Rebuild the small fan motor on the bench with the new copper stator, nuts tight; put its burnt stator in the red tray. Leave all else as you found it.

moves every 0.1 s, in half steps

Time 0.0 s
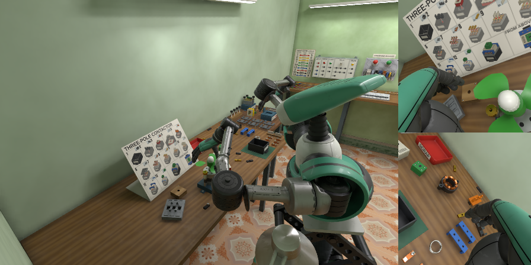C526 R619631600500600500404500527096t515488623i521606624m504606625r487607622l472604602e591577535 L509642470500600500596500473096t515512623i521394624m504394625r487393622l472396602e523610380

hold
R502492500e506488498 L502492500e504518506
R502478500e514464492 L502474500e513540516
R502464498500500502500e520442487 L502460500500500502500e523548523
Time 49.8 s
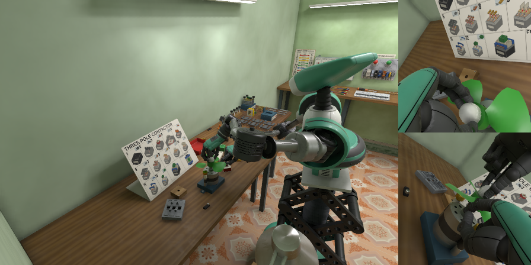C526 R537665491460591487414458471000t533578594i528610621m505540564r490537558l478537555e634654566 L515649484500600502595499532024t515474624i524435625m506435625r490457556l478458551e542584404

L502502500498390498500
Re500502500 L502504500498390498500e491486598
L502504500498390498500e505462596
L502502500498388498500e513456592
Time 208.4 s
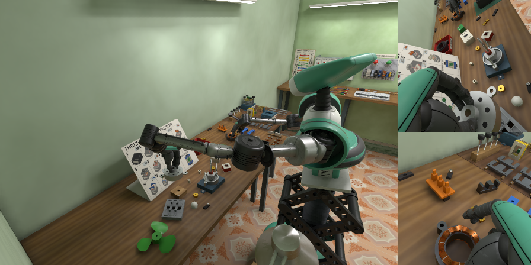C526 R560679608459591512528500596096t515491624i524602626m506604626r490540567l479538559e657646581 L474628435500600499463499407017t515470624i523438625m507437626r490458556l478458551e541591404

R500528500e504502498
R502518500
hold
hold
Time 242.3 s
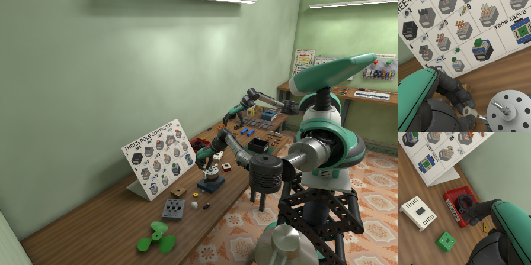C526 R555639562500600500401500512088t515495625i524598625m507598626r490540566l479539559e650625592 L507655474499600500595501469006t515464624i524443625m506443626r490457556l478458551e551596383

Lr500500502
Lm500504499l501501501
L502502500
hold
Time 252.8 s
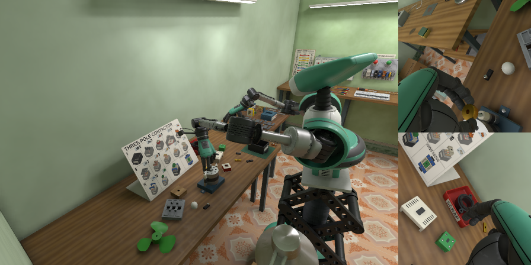C526 R555639562500600500401500512088t515495625i524598625m507598626r490540566l479539559e650625592 L507656474503600504472497596018t514470625i525437626m507436626r490457557l478459552e540583429

L500514496498500500500i498505499r500501501
L502516496
L500514498
L500514500
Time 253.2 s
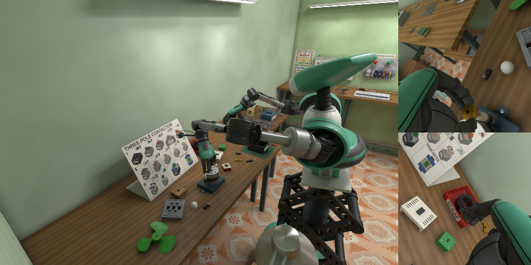C526 R555639562500600500401500512088t515495625i524598625m507598626r490540566l479539559e650625592 L507659474503600503472498596018t514470624i524437626m507437626r490458558l479459552e539585429

L500512500
L502510500
Lt501492498i499506498m499503499
Lt501493498m499502499
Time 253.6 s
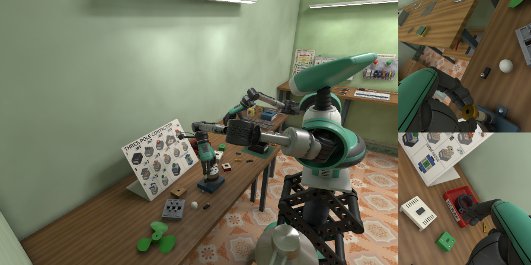C526 R555639562500600500401500512088t515495625i524598625m507598626r490540566l479539559e650625592 L507661474503600503472498596018t514470624i523437626m507437625r490458558l479459552e539586430

L500498500
Lt502490498m500503499
L500504500t502489497i499507498r500499499
L500508500l500500499
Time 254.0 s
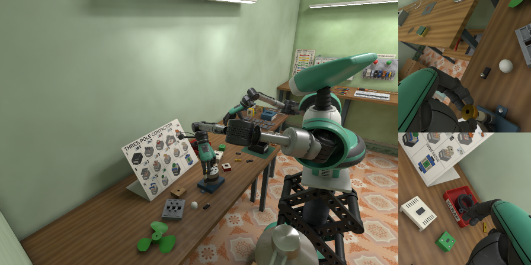C526 R555638562499600500401500512088t515495625i524598625m507598626r490540566l479539559e650625592 L507661474503600503472498596017t514470624i523437626m506437625r490458558l479459552e539586430

Lt502489497r500499498
Lt502487496
Lt502485496i499507498m500504498
Lt502484495i499508498
L500502498502512500500
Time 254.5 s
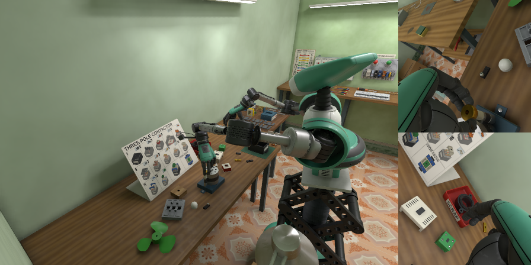C526 R555639562499600500401500512088t515495625i524598625m507598626r490540566l479539559e650625592 L507662474503600503472498596017t514470624i523438625m506438625r490457556l478459551e539586430

L500502498502552502500
L500502498502588504500e505470470
L500502498504606504500
L498502498504608504500
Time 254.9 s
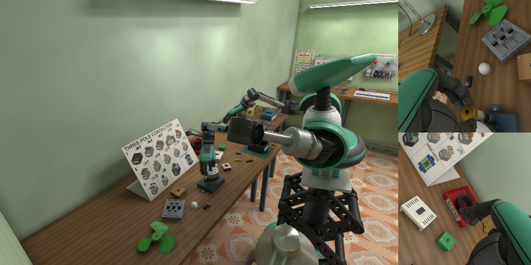C526 R555639562500600500401500512088t515495625i524598625m507598626r490540566l479539559e650625592 L507662474503600504523496597017t514470624i524438626m506438624r490457556l478459551e540582424

L498502498504608504500
L498502496502608504500
L498502498504608504500e515520399
L498500498504608504500
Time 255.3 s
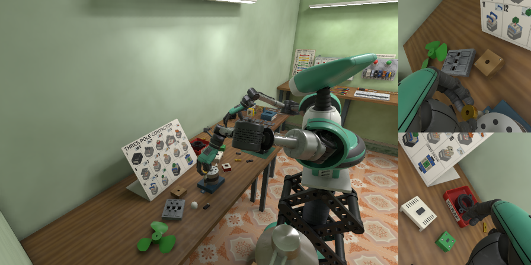C526 R555639562499600500401499512088t515495625i524598625m507598626r490540566l479539559e650625592 L507662474504600503585495553017t515470624i524438626m506439624r490457556l478459551e542581408

L498502498504608504500e528544387
L498500498504610506500
L498500498506608504500
L500500500506606504500
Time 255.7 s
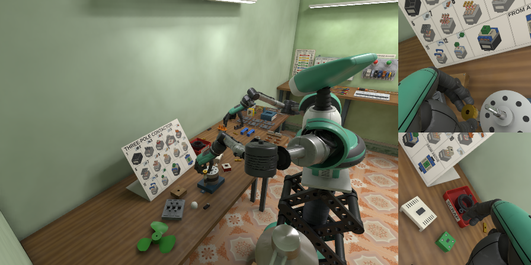C526 R555638562499600500401499512088t515495625i524598625m507598626r490540566l479539559e650625592 L507662474504600503598496479017t515470624i524438626m506439624r490457556l478459551e549589387

L500500500504598504500e536536443
L500500498504592504500
L498500498504584504500
L498500500504580504500
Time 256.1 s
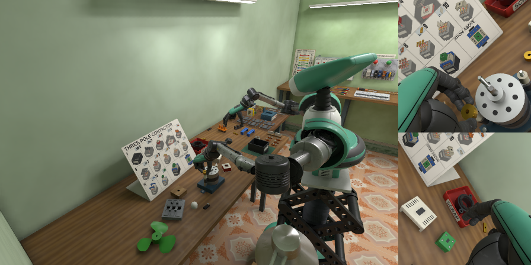C526 R555639562499600500401500512088t515495625i524598625m507598626r490540566l479539559e650625592 L507662474504600502564499423017t515469624i524437626m506438624r490457556l478459551e554594379

L498500500504578504500
L498500500504580502500e488524512
L500498502504586504500e479536525
L500498502504572502500t500485496i499510497
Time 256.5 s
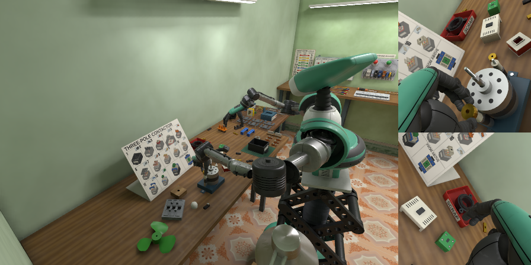C526 R555639562499600500401500512088t515495625i524598625m507598626r490540566l479539559e650625592 L507662474504600503512502401017t515469624i524437626m506438624r490457556l478459551e552598381

L500498502504540502500
hold
hold
hold
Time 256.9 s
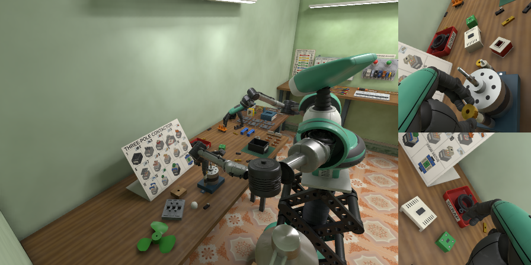C526 R555638562499600500401500512088t515495625i524598625m507598626r490540566l479539559e650625592 L507662474503600504494504400016t514469624i525437626m506438625r490457556l478459551e551600383

L500498500500496500500t500492498i499505499m500502500
L500498498500488498500t500499500i500501500m500501500
L500498496502456492500t500501500i500499500m500499500
L498500494506424486500t500501500i500498500m500499500
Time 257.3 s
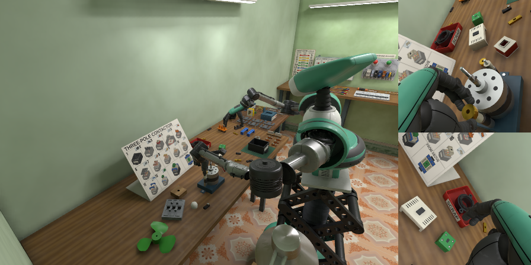C526 R555639562500600500401500512088t515495625i524598625m507598626r490540566l479539559e650625592 L506662473505600505508504400019t514470625i525436626m506437625r490457556l478459551e552600381

L500500496507412482500t501502500i500498500m500498500
L500500496507414482500t501502500i500498500m500498500
L500500498501416482500t501503500i500497499m500497499
L500500500497418484500m500499499
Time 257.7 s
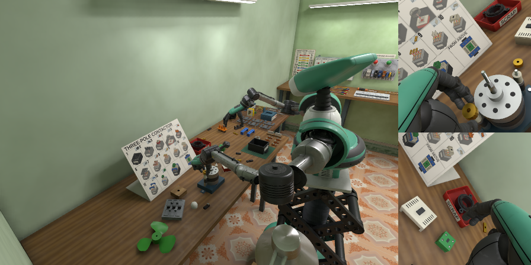C526 R555638562499600500401500512088t515495625i524598625m507598626r490540566l479539559e650625592 L507662473511599513558504419023t515472625i525434626m506435625r490457556l478459551e557599375

L500500502492420486500t500501500i499498500r500501501l500501501
L500498502490414488500m500500501r500502504l500501504
L500498500488402486500i499501500m500499501l500501503
L500500500487392484500r500501507l501501506
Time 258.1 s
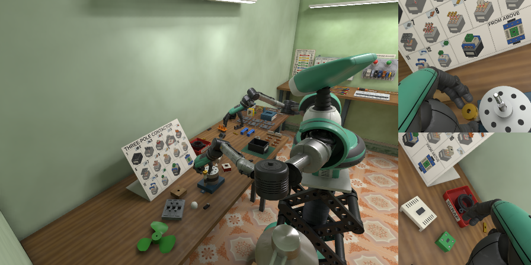C526 R555638562500600500401500512088t515495625i524598625m507598626r490540566l479539559e650625592 L507662473512598515597492475027t515474625i524431626m506433625r490459560l478460554e553598380

L498500502485390482500
L498500502485390482500r500500504l501501504
L502500500485390482500r500500502l500500502e455488594
L502500500485390482500e463482595
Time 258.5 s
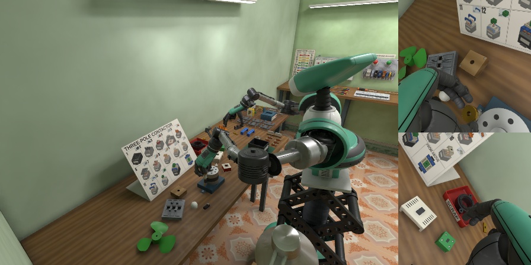C526 R555639562500600500401500512088t515495625i524598625m507598626r490540566l479539559e650625592 L506662473512598516584482551027t515474625i524432626m506433625r490459565l479461559e543597397

L502498500485390480500
L502498502485390480500
L502502500485392480500e485496579
L502500502489420484500e492482558
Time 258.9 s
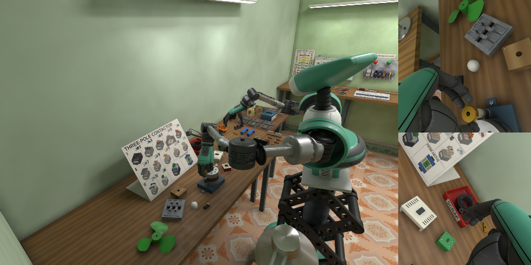C526 R555639562500600500401500512088t515495625i524598625m507598626r490540566l479539559e650625592 L507662473512598515521483596027t514474625i524432626m506433625r490460566l479461560e538596414

L500496502494460492500
hold
hold
hold
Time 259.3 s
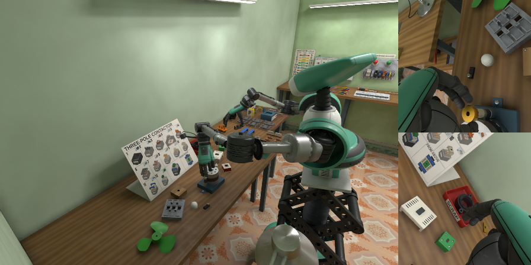C526 R555639562499600500401500512088t515495625i524598625m507598626r490540566l479539559e650625592 L507662473512598514502485599027t515474625i524432626m506433625r490460566l479461560e538594418

hold
hold
L500502500
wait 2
Lt500498500i500502500m500501500
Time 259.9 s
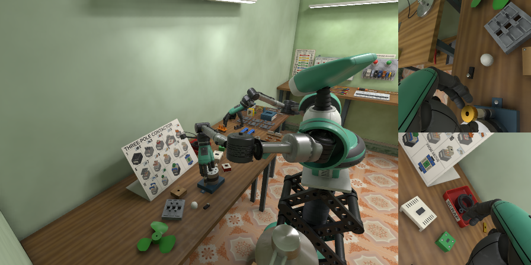C526 R555639562500600500401500512088t515495625i524598625m507598626r490540566l479539559e650625592 L507662473512598514503485599027t515474625i524432626m506433625r490460566l479461560e538595418

Lt500494500i500506500m500505500
L500498498t500497500i500506500e502490498
Lt500499500i500506500m500505500e502488498
L500498498i500506500m500505500
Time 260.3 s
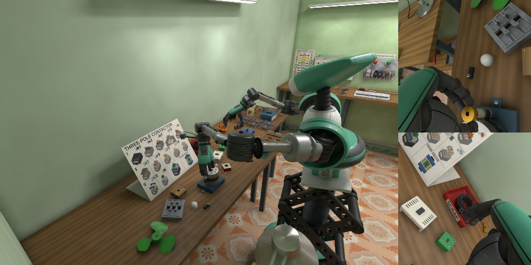C526 R555639562500600500401500512088t515495625i524598625m507598626r490540566l479539559e650625592 L507662473512598514503485599021t514474625i524439626m506438625r490460566l479461560e538593418

Li500502499m500505500
Lt501496499i499503499m500501500
Lt501490497i499505498m500502498l500500499
Lt502485496i499507498m500504497r500500497l500500497
Ll501500497
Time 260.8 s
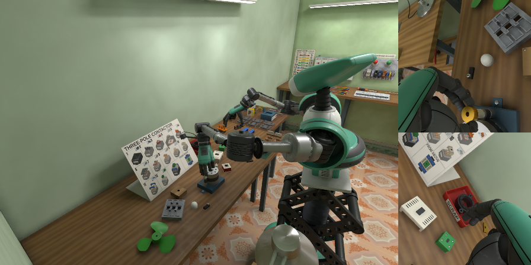C526 R555639562500600500401500512088t515495625i524598625m507598626r490540566l479539559e650625592 L507662473512598514503485599018t514473624i524440626m506440625r490460565l478461559e538593418

Lr500500497
Lr500500497l501499498
Ll501500498e502490500
L500500500504526504500r500500497l500500498
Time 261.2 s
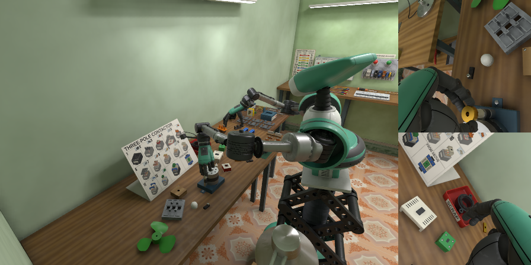C526 R555638562499600500401500512088t515495625i524598625m507598626r490540566l479539559e650625592 L507662473512598514504485599018t514472624i524440626m507440625r491460561l479460555e538593419

L498500500510568512500r500500497l500500498
L500500498513596516500e512484438
L500500498513606518500i498508498r499499498l500499498
L500498500513606518500t501485496m500505498r499499498l500499498
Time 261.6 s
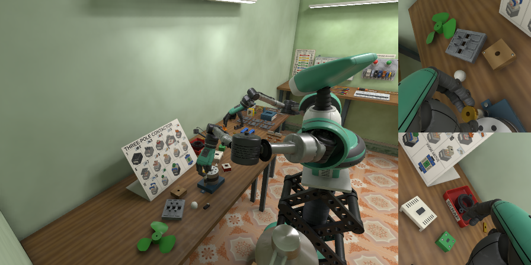C526 R555639562500600500401500512088t515495625i524598625m507598626r490540566l479539559e650625592 L506662473512598515559481579018t516473625i524440626m506441624r490459558l479460553e540590407

L500498500513606516500t500483495i498509497
L500500498513606516500r500499499l500499499
L500498498515608516500l500499499
L502498498515608516500r500498499e549520412
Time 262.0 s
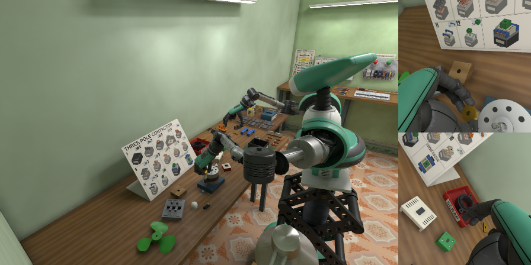C526 R555639562500600500401500512088t515495625i524598625m507598626r490540566l479539559e650625592 L506662473513598514599487503017t516472624i524439626m507440624r490458557l478458551e547593389

L502498498515606518500
L502498498515600516500
L502498498512590514500t499486496i498512496m499506498
L500498498512582512500
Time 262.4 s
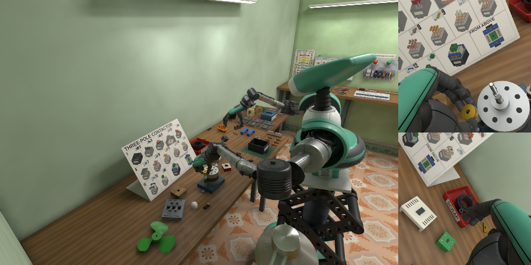C526 R555639562500600500401500512088t515495625i524598625m507598626r490540566l479539559e650625592 L507662473512598514579499438016t515470624i524438626m506439625r490457556l478458551e555597377

L500498498510576512500
L500498496510572510500
L498498498510570510500
L498498498512576510500t500488497m500509496
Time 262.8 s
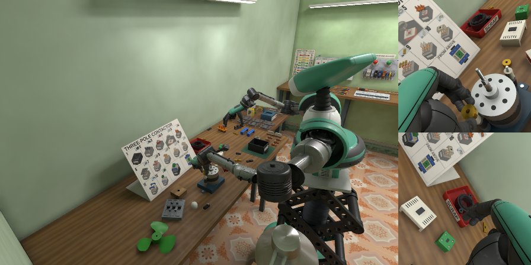C526 R555639562499600500401500512088t515495625i524598625m507598626r490540566l479539559e650625592 L507662473511598513537508408016t515469624i525438626m506439625r490457556l478458551e556599377

L500498498512584512500e477530529
L500498498512592512500
L500498498514600514500
L500498498514606514500
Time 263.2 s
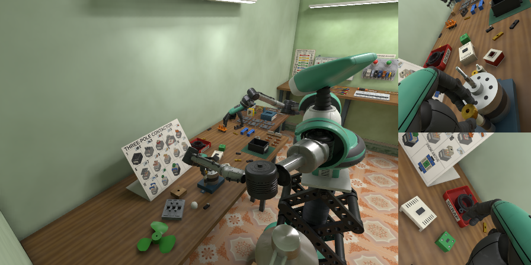C526 R555639562500600500401500512088t515495625i524598625m507598626r490540566l479539559e650625592 L506662473511598514470517406016t514469624i525437626m507438626r490457556l478458551e549604385

L502496498514608514500
L502496498514608514500t501490498i497514495e455508600
L500498498514608514500
L500498498513608516500t503493499i498511497m499508497e472494603
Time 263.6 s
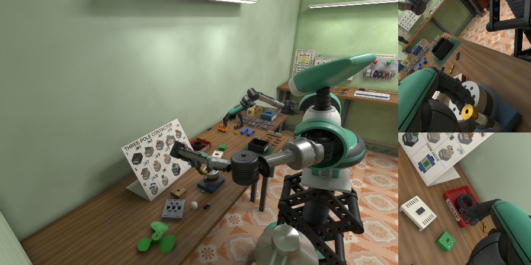C526 R555639562500600500401500512088t515495625i524598625m507598626r490540566l479539559e650625592 L507662473511598515417518447016t513469624i524438626m507438626r490457556l478458551e541607405

L500498498513608518500t503492498i498511496m499508496
L500498498513608518500t504489497i498512496m500509496e487484585
L500498496511606516500t504487497m500509496
L498498496508584512500
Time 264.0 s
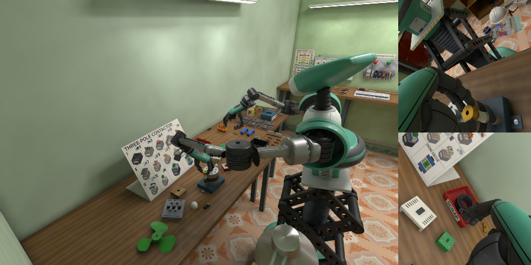C526 R555639562499600500401499512088t515495625i524598625m507598626r490540566l479539559e650625592 L507662473512598515405507530016t514471625i525440626m506440625r490457556l478458551e538604421

L498498496502544506500
Lm500507497
hold
hold
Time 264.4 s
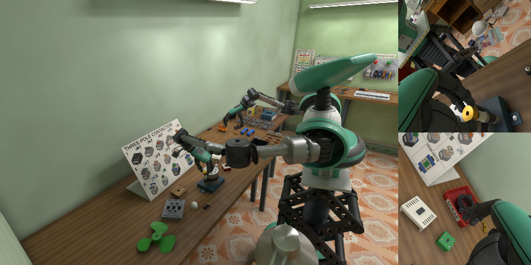C526 R555639562499600500401500512088t515495625i524598625m507598626r490540566l479539559e650625592 L507662473512598514409505541016t514471625i525440626m506440625r490457556l478458551e538604424

L498500498500494500500t502492498i499505498m500504498
L498500498500484498500t501500500i500501500m499500500
L496500496496454494500t500501500i500499500m500499500e501502480
L498500496492424488500t500502500i500498500m500499500
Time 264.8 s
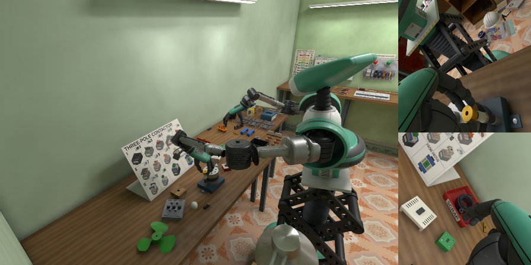C526 R555639562499600500401500512088t515495625i524598625m507598626r490540566l479539559e650625592 L507662473512598515403508521020t513473625i525439626m506437626r490457556l478458551e538604423

L498500498489402484500t501502500i500498500m500499499
L500500500487392482500t500503500i500497500m500499499e511510422
L500500500487390482500t501502500i499494500m500497499r500502503l500501503
L500498500489390482500t501500500m500497499r500503504
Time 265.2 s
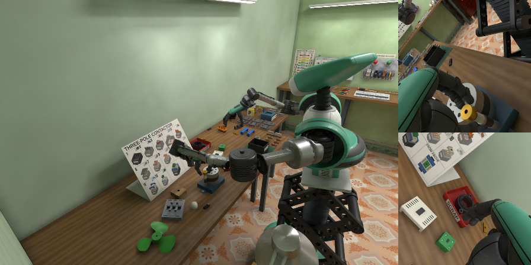C526 R555639562499600500401500512088t515495625i524598625m507598626r490540566l479539559e650625592 L506662473511598514415517449027t514475625i524434626m506433626r490458558l478459552e540606408

L500498500489390482500i499497500m500497499r500500505l501502506e534496395
L500496500489388480500m500499500r500501503
L502498500489388480500r500500502l500500503
L502498500489390482500m500501500r500500502l500500502e551482414
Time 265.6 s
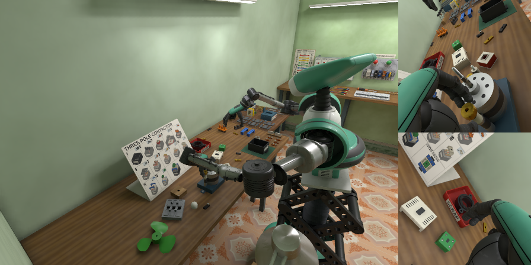C526 R555639562500600500401500512088t515495625i524598625m507598626r490540566l479539559e650625592 L506663473512598513477516404028t514474625i524432626m506432625r490459562l478460557e548605388

L502498502491400484500m500501500r500500502l500500502
L502496502492408486500r500500502
L500498500492416486500r500500502
L500498500492422488500r500500502
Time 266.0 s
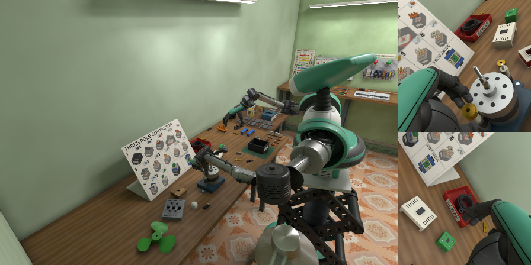C526 R555638562500600500401500512088t515495625i524598625m507598626r490540566l479539559e650625592 L506662473512598514534509406027t514474625i524432626m506433625r490459564l478460559e555601377

L502500500492424488500
L502500502492424488500r500501501
L500500500492422488500e496488504
L498498502492420488500
